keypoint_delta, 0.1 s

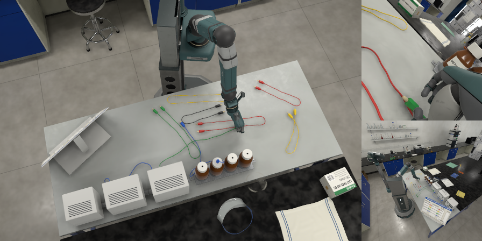R 256 1920 819, 0 100 0, 39 0 -92, 14, tips 17 26 107, 18 66 108, 6 43 74. Base. Camera 1943, -3 91 41, 100 3 0

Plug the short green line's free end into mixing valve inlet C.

R501504500498500503502500495t500501500i500500500m500500499
